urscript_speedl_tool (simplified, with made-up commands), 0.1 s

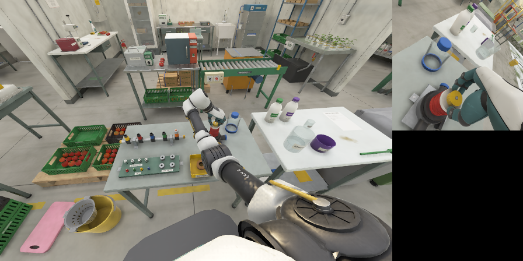R 116 538 577, 0 100 0, 99 0 17, 33, tips 16 22 124, 25 70 125, 6 71 125, -10 43 56, -22 42 51. Base. Head -22 46. Camera 685, 0 72 69, 100 0 0

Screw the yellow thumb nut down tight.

speedl(in_tool([-0.004, -0.004, -0.007, 0.01, 0.00, -1.95]), a=5)
rq_move(154)
set_thumb([0.000, 0.000, 0.000])
set_index([0.000, 0.000, 0.000])
set_middle([0.001, -0.012, 0.001])
set_ring([0.000, 0.000, 0.000])
set_little([-0.011, -0.002, -0.008])
set_base([0.000, 0.000, 0.00])
set_head([0.00, 0.00])
